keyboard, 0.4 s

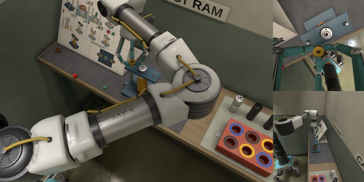R -19 728 642, 0 100 0, 1 0 -100, 23, tips 0 -18 199, 15 9 199, -15 9 199. Base. Camera 938, 0 82 57, 100 0 0

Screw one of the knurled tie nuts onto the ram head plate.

> d65 f4 s23 q1 x15 thumb 0 -1 0 index 1 1 0 middle -1 0 0
